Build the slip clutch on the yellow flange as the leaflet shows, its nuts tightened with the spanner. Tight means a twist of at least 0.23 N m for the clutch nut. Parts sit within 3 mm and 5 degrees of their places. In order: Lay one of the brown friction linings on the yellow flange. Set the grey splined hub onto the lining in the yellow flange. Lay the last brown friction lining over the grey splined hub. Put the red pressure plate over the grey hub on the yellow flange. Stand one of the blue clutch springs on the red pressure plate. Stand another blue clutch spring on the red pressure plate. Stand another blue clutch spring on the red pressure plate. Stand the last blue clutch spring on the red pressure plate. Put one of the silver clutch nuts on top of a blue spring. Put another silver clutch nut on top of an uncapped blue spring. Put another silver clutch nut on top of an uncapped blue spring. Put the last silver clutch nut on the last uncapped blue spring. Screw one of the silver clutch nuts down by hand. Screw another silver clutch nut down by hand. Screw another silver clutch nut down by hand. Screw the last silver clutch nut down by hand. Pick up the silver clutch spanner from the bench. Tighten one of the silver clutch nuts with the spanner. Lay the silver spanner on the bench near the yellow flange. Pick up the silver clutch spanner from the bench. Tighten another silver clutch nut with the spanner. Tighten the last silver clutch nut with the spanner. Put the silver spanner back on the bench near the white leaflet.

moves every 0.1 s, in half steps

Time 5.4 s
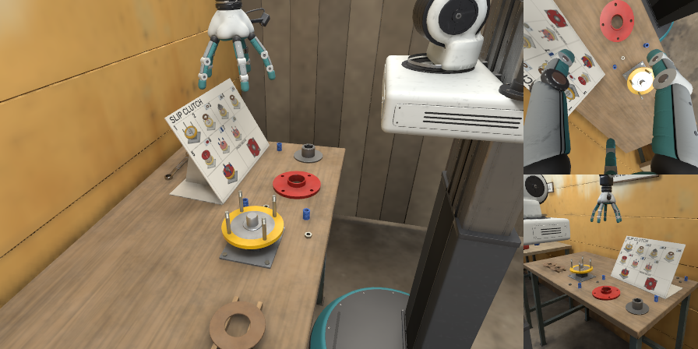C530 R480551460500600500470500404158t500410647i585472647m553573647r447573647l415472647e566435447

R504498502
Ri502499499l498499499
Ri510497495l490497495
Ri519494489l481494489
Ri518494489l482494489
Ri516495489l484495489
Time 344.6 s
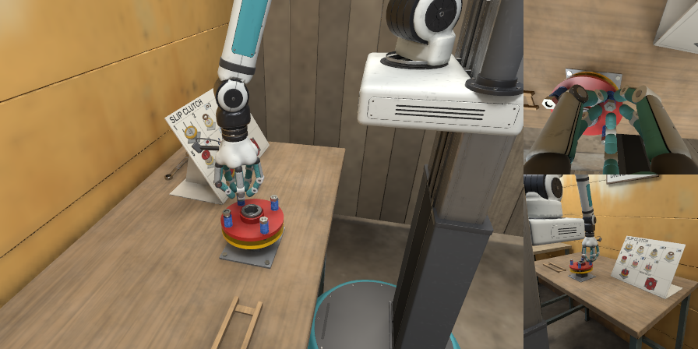C530 R481615429500600500590500543029t500478647i521493646m513518646r487518647l478493646e521459439

R502494501500484500500i501500500m500501500
R502492501500466500500
R502488501499448502500
R504484502499432502500
R504482502500416500500
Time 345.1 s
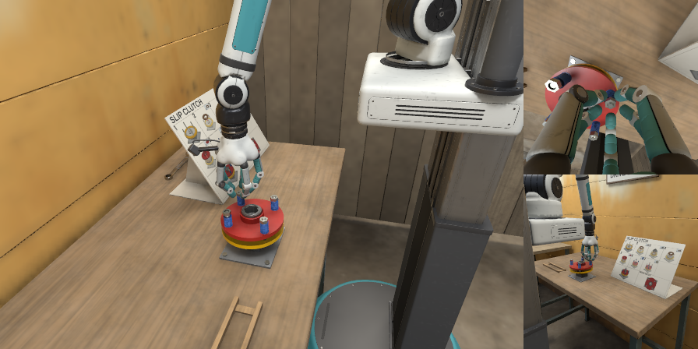C530 R481613429500600500568500573029t500478647i522493646m513519646r487518647l479493646e523458439

R504480502500402500500
R501478498500396500500
R501480494500394500500
R499482488500392500500
R497486485500392500500
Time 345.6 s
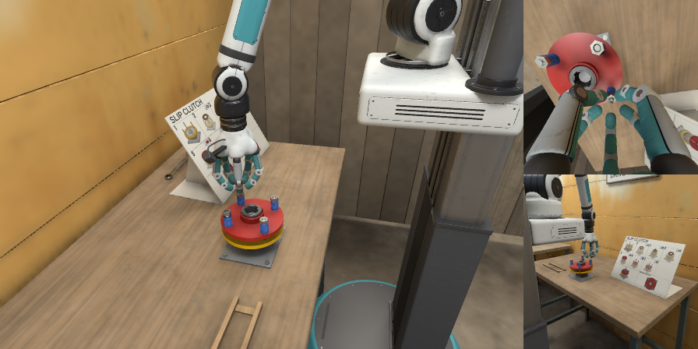C530 R480608428500600500478500598029t500478647i522493646m513519646r487518647l479493646e526455439

R495490484500392500500
R495492484500392500500
R496494482500394500500
R497494480500394500500
R499496481500392500500
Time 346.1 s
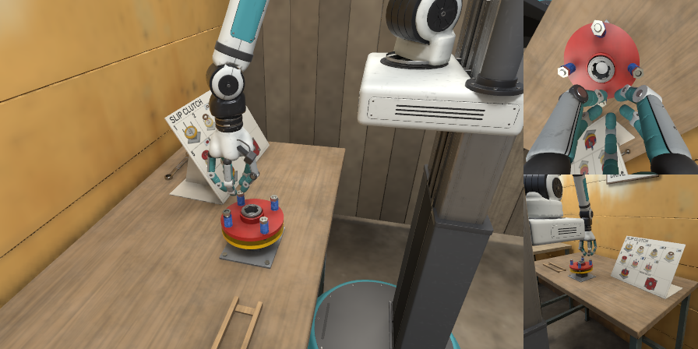C530 R479607422500600500406500533029t500478647i522493646m513519646r487518647l479493646e527455436

R498496483500392500500
R496498482500392500500
R494498481500392500500
R494498481500394500500
R496498482500394500500
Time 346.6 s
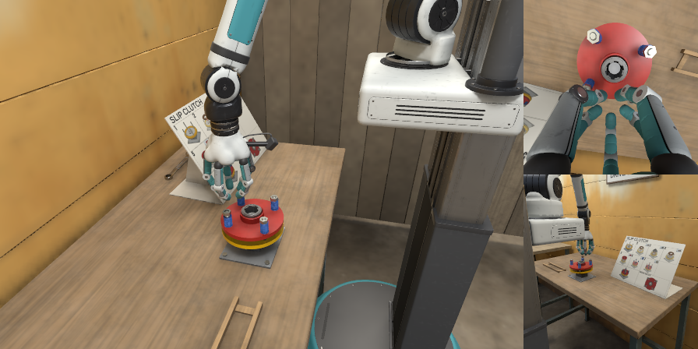C530 R477606417500600500422500437029t500478647i522493646m513519646r487518647l479493646e526456434

R499498481500392500500
R497500480500392500500
R496502482500392500500
R496502482500392500500
R496502482500392500500
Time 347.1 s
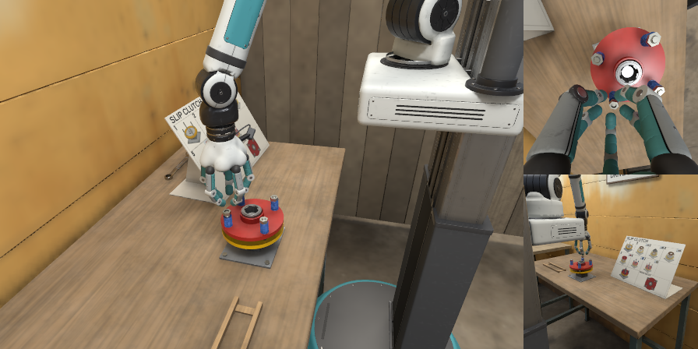C530 R475607411500600500513500401029t500478647i522493646m513519646r487518647l479493646e526457431

R497504485500394500500
R498510487500394500500
R499514490500392500500
R501516494498394499500
R503516499498398499500
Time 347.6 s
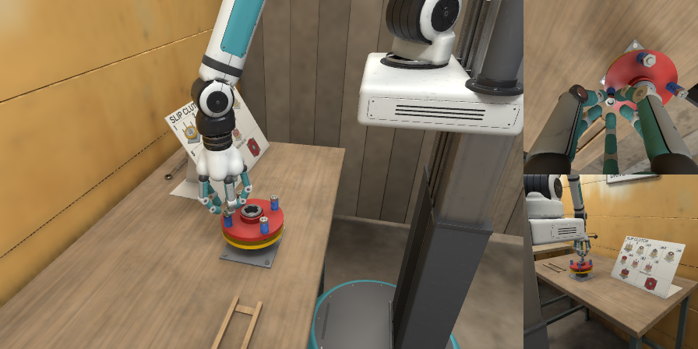C530 R474610408500600500591500458029t500478647i522493646m513519646r487518647l479493646e523461428

R504516502499406502500
R502514501499416502500
R504508502500446500500
R504502502
hold
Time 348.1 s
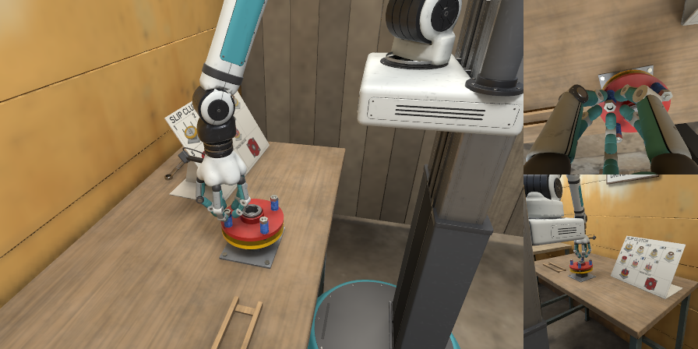C530 R474614408500600500599500516029t500478647i522493646m513519646r487518647l479493646e522463427

hold
R502498501t500503500i497501500m499498500r502497500l502500500
Rt500505500i496501500m497496500r503495500l504501500
Rt500505500i496502500
Rt500505500i495502500m497496500r503495499l504501500
Rt500505500i495502500m497496500r504495499l504501500
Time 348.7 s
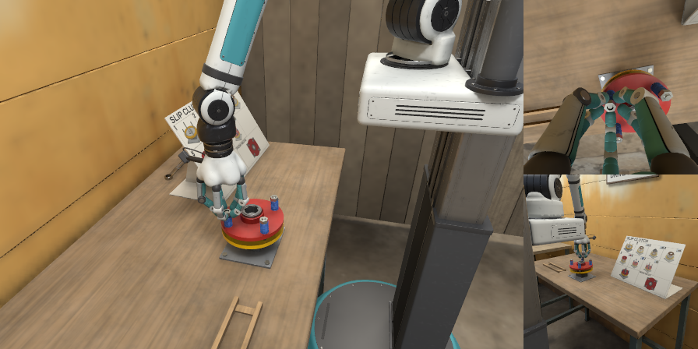C530 R474614408500600500599500516019t500483647i518494647m511515647r490514647l482494646e522463427

Rt500505500i495501500m497496500l504501500
Rt500500499i495501500m497496500r501500500l502501500
Ri495501500m497496500r500500499l499500500
Rt500503499i498501499m499498499r502497499l502501499
Rt500506498i497501497m498497497r504494497l505502497
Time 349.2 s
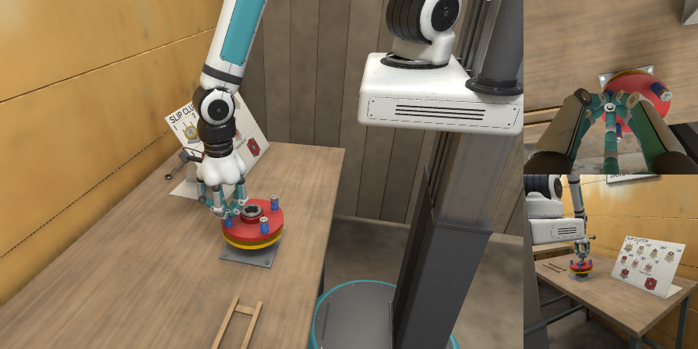C530 R474614408500600500599500516015t500483647i513495648m508512648r490513647l483495647e522463427

R502498501500518500500l506502497
R502498501500560500500t500505498r503495497
R504498502500592500500m497497498l505501498
R504498502499602502500l505500498
R502498501500604500500
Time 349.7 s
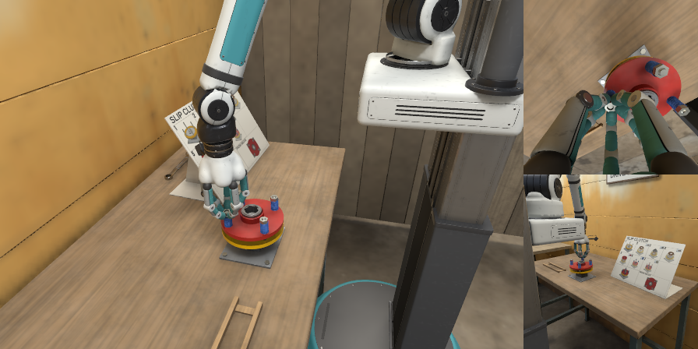C530 R474614408500600500591500459014t500485647i514495646m509512646r492513647l484496647e522463428

R502498501500604500500
R502498501502604501500
R502498501500602500500i497501499r501493497
R502498501500602500500
R501498503500604500500
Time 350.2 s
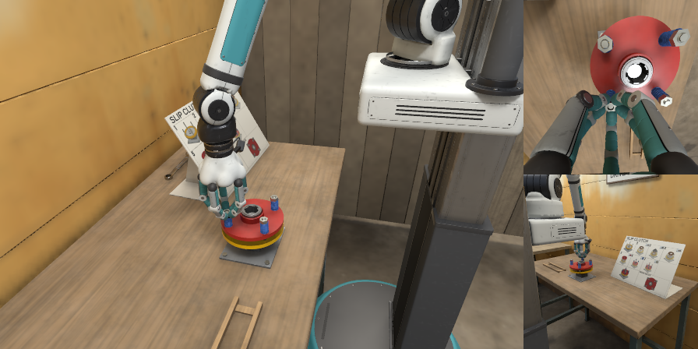C530 R474614408500600500517500401014t500485647i514496646m509512647r492513647l484495646e522463427

R501498503500604500500
R501498503500604500500
R501498503500604500500
R501498503500604500500
R501498503500604500500
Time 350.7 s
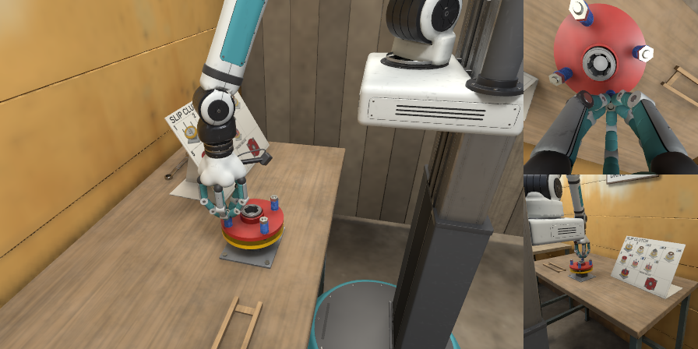C530 R474614408500600500428500431014t500485647i514496647m509512647r492513647l484495646e522463427

R501498503502602501500
R503498504502602501500i497502498m495498497l505499498
R503498504499604502500
R503498504499604502500
R503498504500604500500
